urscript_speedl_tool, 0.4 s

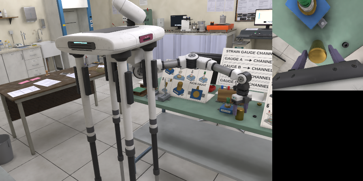R 601 648 1228, 0 100 1, 95 0 31, 66. Base. Camera 696, -2 35 94, 100 7 0

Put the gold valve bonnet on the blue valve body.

speedl(in_tool([0.000, 0.000, 0.002, 0.00, 0.00, -0.01]), a=5)
rq_move(159)
set_base([0.000, 0.000, 0.000])
